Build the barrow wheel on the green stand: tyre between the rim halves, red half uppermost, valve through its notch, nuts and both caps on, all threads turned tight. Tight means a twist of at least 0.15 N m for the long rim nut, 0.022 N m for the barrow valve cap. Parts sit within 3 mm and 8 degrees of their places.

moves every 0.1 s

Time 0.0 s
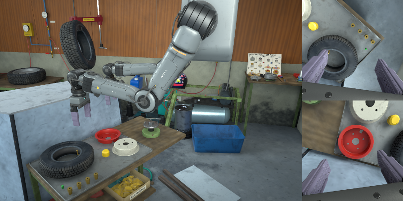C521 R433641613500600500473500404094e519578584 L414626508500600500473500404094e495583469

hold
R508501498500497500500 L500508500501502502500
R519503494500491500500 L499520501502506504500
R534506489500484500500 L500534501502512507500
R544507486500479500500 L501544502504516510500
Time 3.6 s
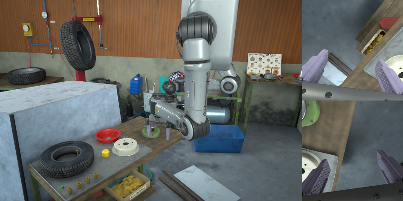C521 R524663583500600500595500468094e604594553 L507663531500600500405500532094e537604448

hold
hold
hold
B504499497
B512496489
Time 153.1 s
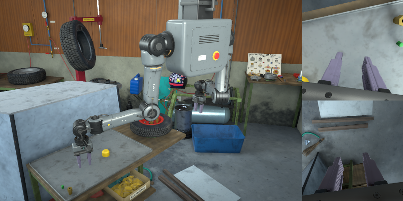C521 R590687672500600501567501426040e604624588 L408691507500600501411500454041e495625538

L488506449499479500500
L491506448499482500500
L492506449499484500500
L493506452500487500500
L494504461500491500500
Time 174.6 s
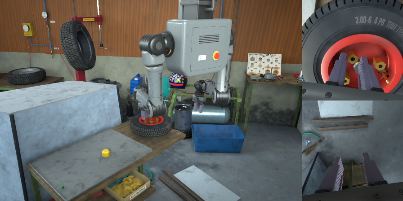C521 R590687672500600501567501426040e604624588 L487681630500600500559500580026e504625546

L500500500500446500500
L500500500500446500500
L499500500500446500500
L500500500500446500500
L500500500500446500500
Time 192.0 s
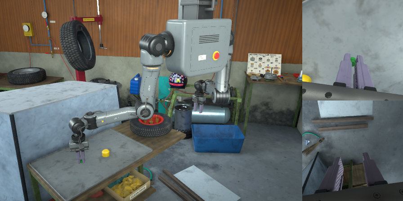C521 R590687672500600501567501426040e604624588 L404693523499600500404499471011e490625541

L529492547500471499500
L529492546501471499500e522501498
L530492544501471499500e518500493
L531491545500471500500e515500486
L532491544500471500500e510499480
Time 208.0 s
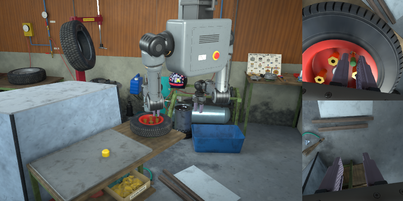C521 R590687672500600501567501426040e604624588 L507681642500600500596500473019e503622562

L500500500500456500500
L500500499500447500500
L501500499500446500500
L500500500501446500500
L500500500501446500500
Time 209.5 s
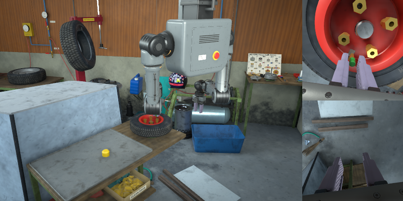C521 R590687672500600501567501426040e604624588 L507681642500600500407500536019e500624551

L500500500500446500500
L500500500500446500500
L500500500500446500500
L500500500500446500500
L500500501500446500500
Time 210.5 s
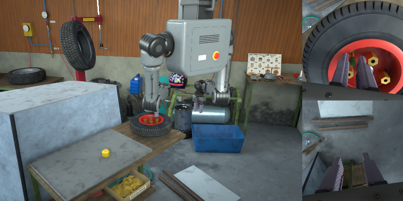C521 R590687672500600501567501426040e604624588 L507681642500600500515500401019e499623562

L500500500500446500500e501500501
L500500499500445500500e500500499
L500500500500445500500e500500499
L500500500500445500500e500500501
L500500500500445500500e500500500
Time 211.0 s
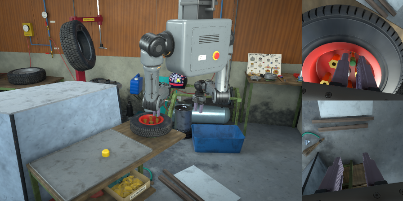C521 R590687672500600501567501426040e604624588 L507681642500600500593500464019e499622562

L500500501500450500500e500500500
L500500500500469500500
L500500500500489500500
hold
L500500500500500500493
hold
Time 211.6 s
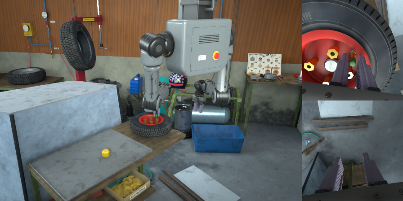C521 R590687672500600501567501426040e604624588 L507681642500600500599500512019e499622562

hold
hold
L500500500500500500495
hold
L499500500500504500496
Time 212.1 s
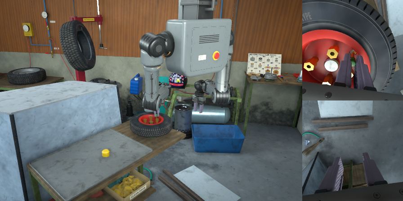C521 R590687672500600501567501426040e604624588 L507681642500600500599500512011e499622562

L499500500500524500500
L499500500500544500500
L499500500500553500500
L499500500500555500500
L499500500500555500500
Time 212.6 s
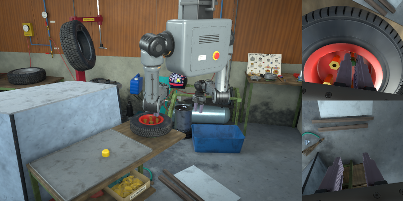C521 R590687672500600501567501426040e604624588 L507681642500600500580500440011e499624557

L499500500500555500500
L499500500501555500500
L500500500501555500500
L500500500500555501500
L500500500500555501500
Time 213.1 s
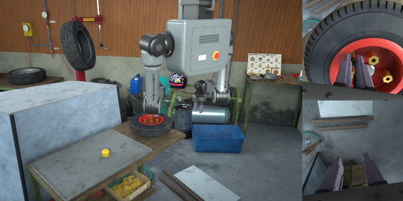C521 R590687672500600501567501426040e604624588 L507681642500600500488500401011e499624553

L499500500500555500500
L499499499500554500500
L499499499500554500500
L499500499500554501500
L499499500500554501500
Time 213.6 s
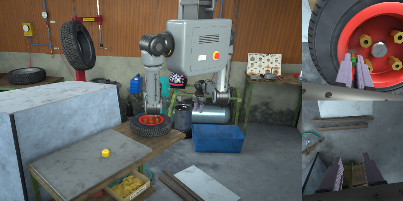C521 R590686672500600501567501426040e604624588 L507681642500600501408500461011e501625551

L499499500499554500500
L499499499499554500500
L499499499500555501500
L499499499500555501500
L499499500500554500500
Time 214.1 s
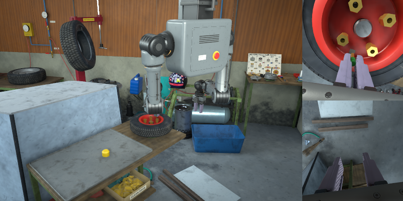C521 R590686672500600501567501426040e604624588 L507681642500600500421500561011e502624553

L499499500500554500500
L499499500500554501500
L499499500500554501500
L498499500500554501500
L498499500500554501500
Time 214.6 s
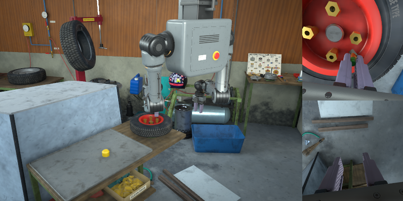C521 R590686672500600501567501426040e604624588 L507681642500600500512500599011e503623558

L498499500500554501500
L499499500500554500500e501498506
L499499500500554500500e502500501
L499499500500555501500e501500500
L499499500500555501500e501500500
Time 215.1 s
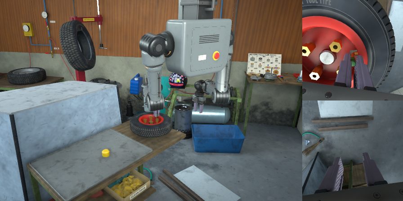C521 R590687672500600501567501426040e604624588 L507681642500600500592500539012e503623561

L499499500500554500500e501500500
L499499500500551500500e501500500
L499499500500532500500
hold
hold
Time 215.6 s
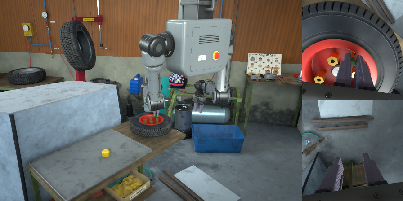C521 R590687672500600501567501426040e604624588 L507681642501600500596500471012e504622562

hold
L499500500500500501513
hold
hold
hold
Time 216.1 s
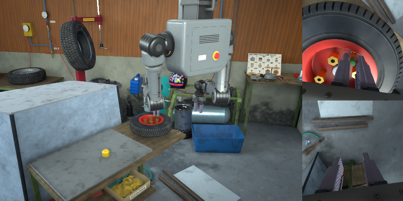C521 R590687672500600501567501426040e604624588 L507681642500600500596500471024e503622562

hold
hold
Le501501497
Le501502493
Le500502491
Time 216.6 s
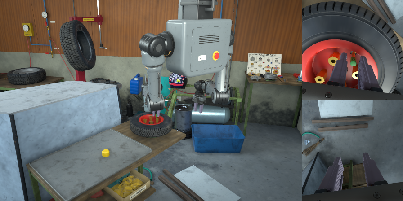C521 R590687672500600501567501426040e604624588 L507681642500600500596500471025e503623560

L500500500e499501491
L500497500e502501493
L500486499500499500500e512500495
L496479496500494500540
L486486486500481500540
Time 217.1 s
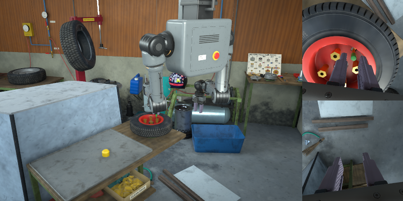C521 R590686672500600501567501426040e604624588 L506675641500600500597500474025e508623557

L476495475500469500540
L470501469500463500540
L470503469500462500540
L470504469500462500528
L469503468500462500500
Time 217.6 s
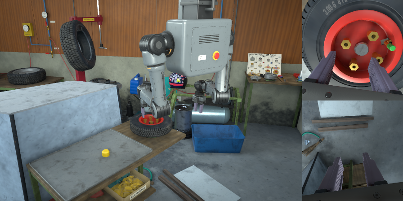C521 R590687672500600501567501426040e604624588 L491675625500600500591499541072e510625541

L468503467499462500500
L467504467499462500500
L466504466500462501500
L466504464500462501500
L466506464500463500500
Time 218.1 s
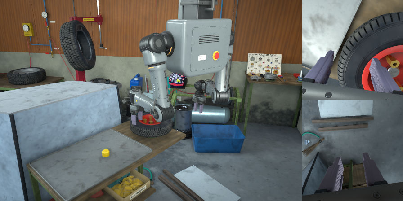C521 R590687672500600501567501426040e604624588 L472677606500600500540500592072e513624528

L466507465500464500500
L465509465499465501500
L465511465499467501500
L465513465500469500500
L466514465500470500500
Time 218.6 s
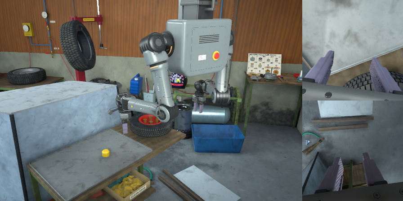C521 R590687672500600501567501426040e604624588 L453683587500600500475500597072e518622526

L467515466500472501500
L466514465500474501500
L466514465500476500500
L466514466499478500500
L466514467499481500500
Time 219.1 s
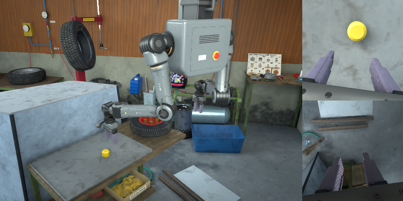C521 R590687672500600501567501426040e604624588 L436690570501600501434500576072e516624533

L468513468500485501500
L475510475500490501500
L484507483499494500500
L493503492
hold
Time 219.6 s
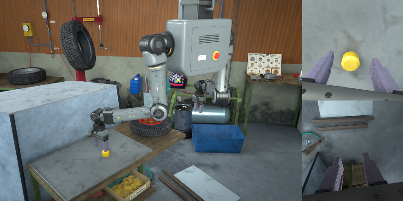C521 R590687672500600501567501426040e604624588 L422695556500600500420500559072e509625536

L500500500500500501500
hold
L500500500500500500500
L501501502
L506505509
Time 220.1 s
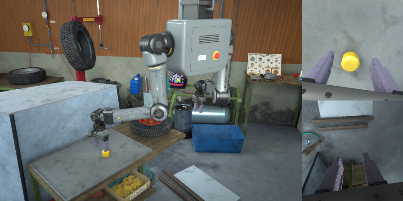C521 R590687672500600501567501426040e604624588 L422696556500600500420500559072e509625536

L510510514
L511513514
L508514511
L504515506e500500501
L501516502
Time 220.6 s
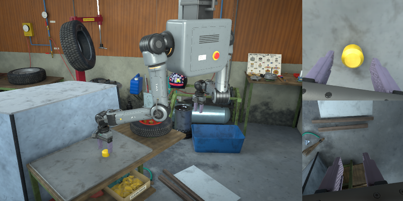C521 R590687672500600501567501426040e604624588 L427702562500600500420500559072e510625534

L500515501
L500512500
L500507500
L500502500
hold
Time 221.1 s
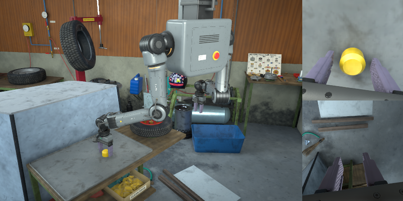C521 R590687672500600501567501426040e604624588 L427708562500600500420500559072e508625534

L500499500500500500460
L500500500500500500460
L500500500500500500460
hold
hold
L500500500500500500460
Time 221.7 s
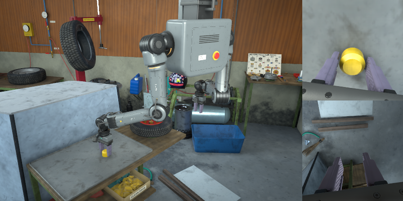C521 R590687672500600501567501426040e604624588 L427708562500600500419500559046e508625534

L500500500500500500460
L500500500500500500490
L500500500500500500490
L500500500500500500490
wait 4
L500487500
L502474502500499500500
L512470511500493500500
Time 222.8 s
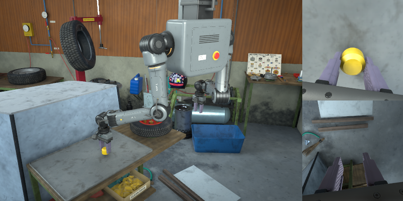C521 R590687672500600501567501426040e604624588 L427702563500600500419500559045e510625534

L523471522500487500500
L530474530500482499500
L533478533500480499500
L533480534500479500500
L534481533500479500500
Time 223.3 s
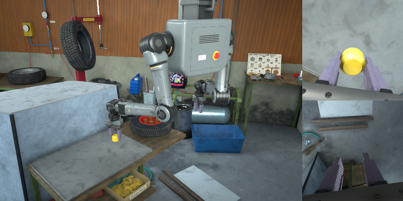C521 R590687672500600501567501426040e604624588 L443688578499600500404499529045e516623526

L534481533501480499500
L535480534501480499500
L535481535500479499500
L534483535500479499500
L535486536500478500500
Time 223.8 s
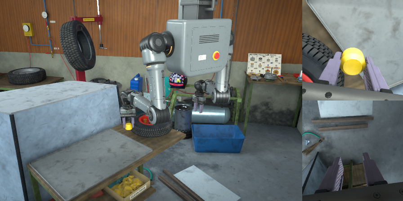C521 R590687672500600501567501426040e604624588 L462678597500600500401500490045e505623518

L536491537500478500500
L536496536500478499500e473504520
L536498537501478499500
L537499538501477500500
L537500537500477500500
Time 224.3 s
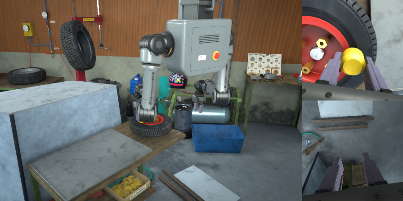C521 R590687672500600501567501426040e604624588 L483675617499600500414499449045e491624529

L534500535500479499500
L531500531501482499500
L522505521500487500500
L511509511500493500500
L503506504
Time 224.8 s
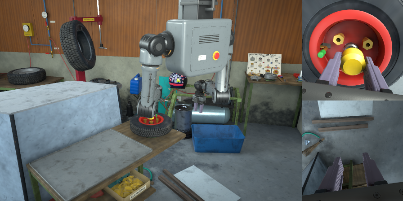C521 R590686672500600501567501426040e604624588 L497677630500600499432499427045e492625544

hold
L500500500
hold
hold
hold
L500507500
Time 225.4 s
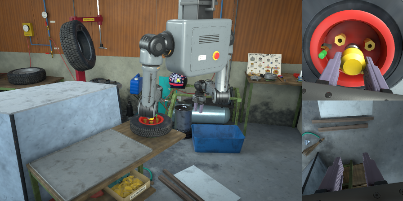C521 R590687672500600501567501426040e604624588 L497678631500600500432500426045e493625544

L500513500
L501514500
L500513500
L499513500
L500512500
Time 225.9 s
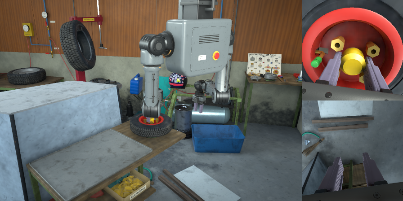C521 R590687672500600501567501426040e604624588 L497686631500600500433500426045e498625544

L500511500
L500509500
L500510500
L500513499
L500513499
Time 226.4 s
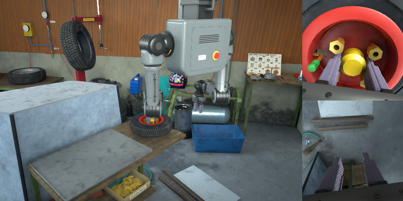C521 R590687672500600501567501426040e604624588 L497688631500600500433500426046e500625544

hold
hold
hold
L500504499
L500500499
L500499499
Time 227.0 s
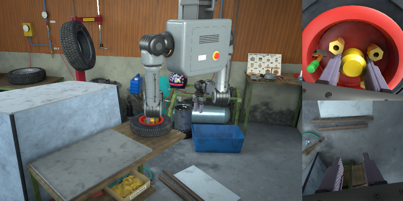C521 R590687672500600501567501426040e604624588 L497689631500600500432500426045e500626544

hold
hold
L500499499500500500511
hold
hold
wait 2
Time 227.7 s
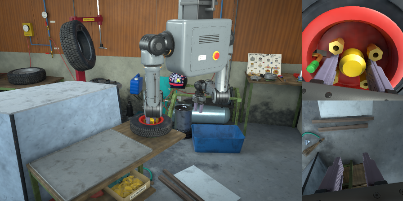C521 R590686672500600501567501426040e604624588 L497688631500600500433500426056e500625544

L500499500
L500498501
L500490500
L500480500
L500472499
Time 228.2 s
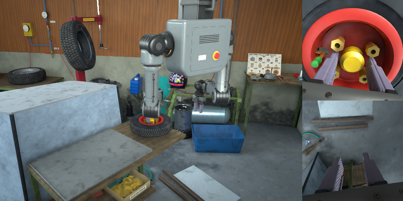C521 R590687672500600501567501426040e604624588 L497684631500600500433500426056e497625544

L502468498
L511474490
L519483483499500500538
L520490482
L514493488
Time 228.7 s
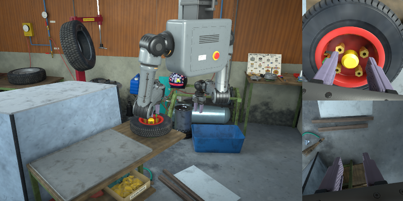C521 R590687672500600501567501426040e604624588 L504671624499600500433499426056e486624541

L507497494
hold
L501500500
hold
hold
